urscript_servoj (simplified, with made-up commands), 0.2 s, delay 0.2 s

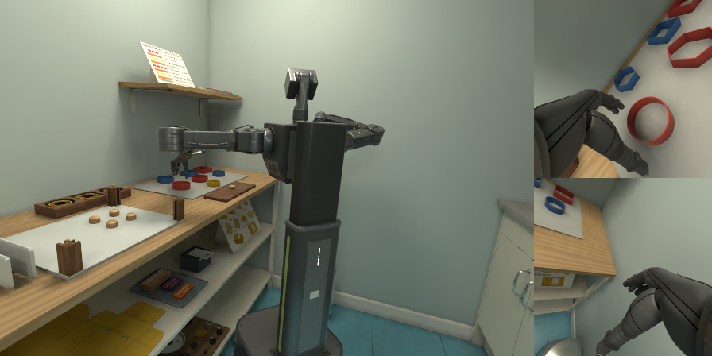R joints 146 84 -124 137 80 -78 54, 406 -287 226, 0 0 -100, 100 0 0, 81, tips 13 -10 103, 18 89 104, 3 90 105, -11 90 102, -24 88 86. L joints 89 91 -97 123 51 -65 67, 450 423 85, 1 1 -100, -90 -43 -1, 81, tips 13 8 104, 20 -86 105, 5 -87 105, -8 -34 55, -18 -33 50. Torso joints 721. Base. Camera -983 678 406, 87 -45 -22, -45 -89 6
right: servoj([2.5419, 1.4590, -2.1621, 2.3930, 1.3969, -1.3634, 0.9418])
right: rq_move(0)
right: set_thumb([0.013, -0.010, 0.103])
right: set_index([0.018, 0.089, 0.104])
right: set_middle([0.003, 0.090, 0.105])
right: set_ring([-0.011, 0.090, 0.102])
right: set_little([-0.024, 0.088, 0.086])
left: servoj([1.5506, 1.5899, -1.6907, 2.1390, 0.8866, -1.1396, 1.1702])
left: rq_move(0)
left: set_thumb([0.013, 0.008, 0.104])
left: set_index([0.020, -0.086, 0.105])
left: set_middle([0.005, -0.087, 0.105])
left: set_ring([-0.008, -0.034, 0.055])
left: set_little([-0.018, -0.033, 0.050])
set_torso([0.721])
set_base([0.000, 0.000, 0.0000])

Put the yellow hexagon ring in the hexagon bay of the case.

right: servoj([2.5416, 1.4615, -2.1625, 2.3943, 1.3959, -1.3631, 0.9413])
left: servoj([1.5595, 1.2035, -1.7673, 2.1774, 0.7824, -1.2807, 1.4770])
left: rq_move(1)
left: set_thumb([0.012, 0.008, 0.104])
left: set_middle([0.006, -0.086, 0.105])
left: set_ring([-0.008, -0.034, 0.054])
left: set_little([-0.017, -0.033, 0.050])
set_base([0.000, 0.000, 0.0003])
